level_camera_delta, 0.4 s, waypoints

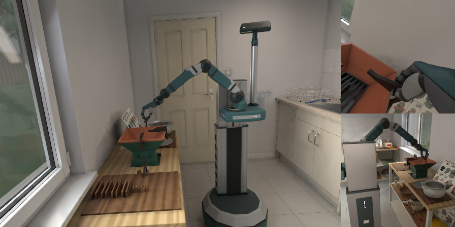R -207 398 1550, -19 97 -14, -98 -18 8, 4, tips 14 37 124, 21 55 124, 4 57 125. Base. Camera 668, -1 23 97, 100 6 0

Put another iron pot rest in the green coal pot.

R498500499500500499496t505530486i499482492m500489495 B499500500
